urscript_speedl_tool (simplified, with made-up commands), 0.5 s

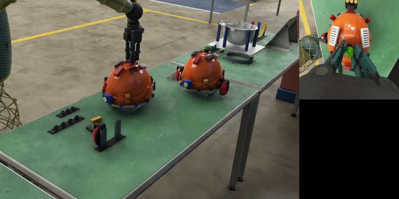R -55 609 1766, 0 100 0, 64 0 -77, 24. Base. Camera 875, 2 43 90, 100 -5 0

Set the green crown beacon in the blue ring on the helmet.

speedl(in_tool([-0.001, 0.002, -0.001, 0.00, 0.01, 2.23]), a=5)
rq_move(255)
set_base([0.000, 0.000, 0.000])
